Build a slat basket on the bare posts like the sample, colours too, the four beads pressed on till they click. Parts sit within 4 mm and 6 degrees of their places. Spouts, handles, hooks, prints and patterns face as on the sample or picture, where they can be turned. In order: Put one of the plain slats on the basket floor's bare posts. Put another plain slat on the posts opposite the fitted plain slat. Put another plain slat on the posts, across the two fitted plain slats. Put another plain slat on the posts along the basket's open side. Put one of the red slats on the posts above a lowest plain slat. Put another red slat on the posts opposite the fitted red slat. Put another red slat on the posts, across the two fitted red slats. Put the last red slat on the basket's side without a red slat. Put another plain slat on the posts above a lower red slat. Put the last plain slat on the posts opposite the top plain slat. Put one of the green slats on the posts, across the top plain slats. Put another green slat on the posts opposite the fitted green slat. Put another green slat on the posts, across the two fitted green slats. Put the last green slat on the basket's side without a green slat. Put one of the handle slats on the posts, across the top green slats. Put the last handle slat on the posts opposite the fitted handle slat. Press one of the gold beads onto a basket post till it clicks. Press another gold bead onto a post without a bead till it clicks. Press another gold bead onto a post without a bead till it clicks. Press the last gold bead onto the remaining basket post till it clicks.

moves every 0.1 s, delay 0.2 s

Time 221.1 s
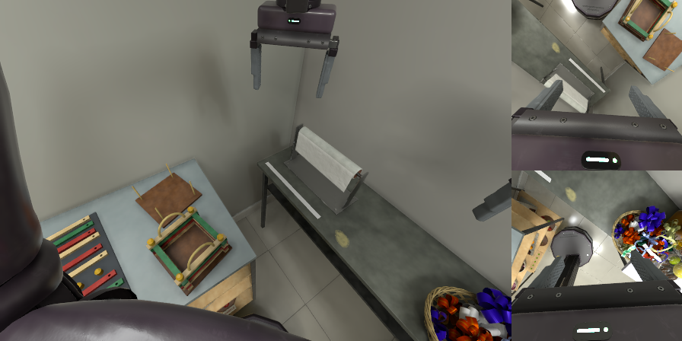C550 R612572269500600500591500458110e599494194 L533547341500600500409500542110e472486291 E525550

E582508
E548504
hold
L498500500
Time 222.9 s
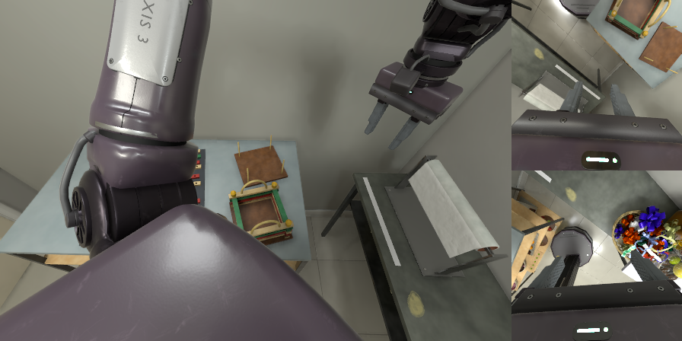C552 R618572218500600500564500423110e574493155 L561577331500600500442500582031e484496327 E550552

L467538524500505500500e478525526
L466536524500504500500e476525523
L464535523500504500500e474526520
L462532524500505500500e471527518
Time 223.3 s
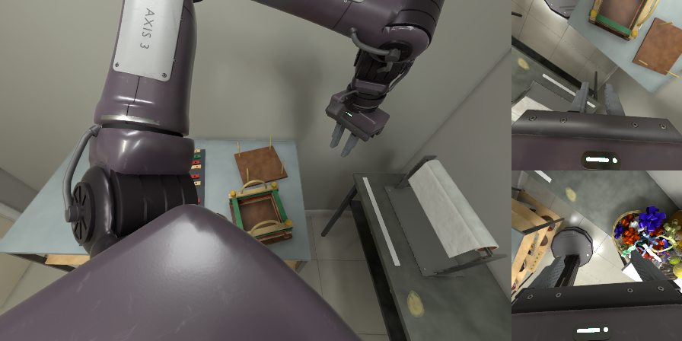C552 R618572218500600500564500423110e574493155 L548595341500600500448500586025e473507339 E550552

L460528524500505500500e468525514
L458525525501504500500e465527511
L455520525501504500500
L453516524500504500500
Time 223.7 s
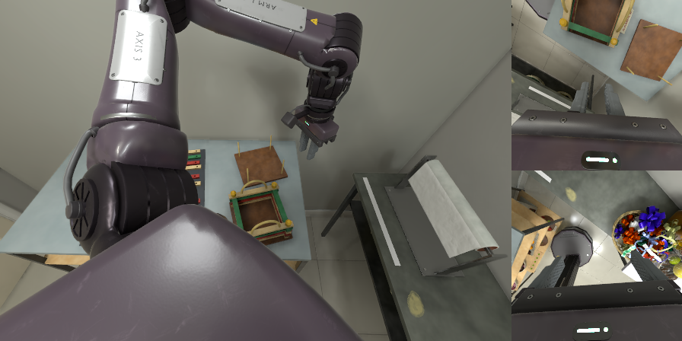C552 R618572218500600500564500423110e574493155 L531609352501600500455501589025e458519345 E550552

L454515522500504500500e461528499
L455518520500505501500e464532498
L457524518501505501500e468536496
L458529517501504500500e471538493
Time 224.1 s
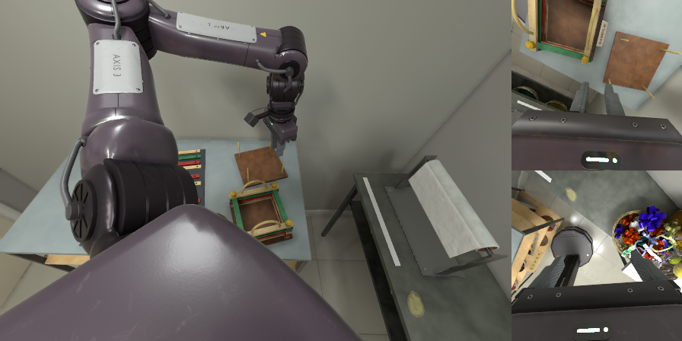C552 R618571218500600500564500423110e575493155 L511617362501600499461501592025e439532345 E550552

L456529516500504500500e470535489
L454525516500504500500e472529485
L453522515501505500500e474525483
Re501499503 L451519514501505500500e476517481
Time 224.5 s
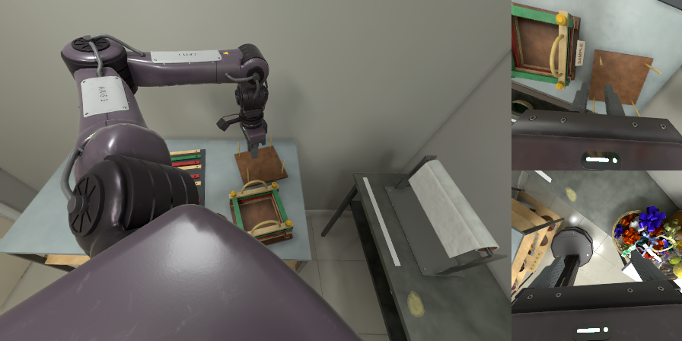C552 R618572218500600500564500423110e575494155 L492630370501600499467501594025e425548339 E550552

L449516512501504501500e477509481
L444515513501504501500e477503480
L447512512500505500500e480498480
L448510509500505500500e484494484
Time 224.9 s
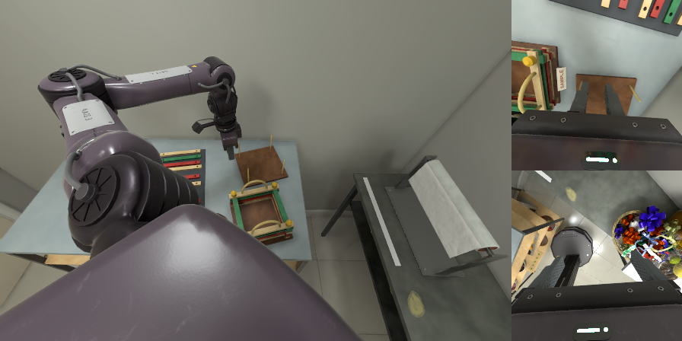C552 R618571218500600500564500423110e575493156 L470638377500600500473500596025e414554330 E550552

L446508508500504500500e486490485
Re502500501 L446505507501504500500e488487486
L446503505501505501500
L447503503500504501500
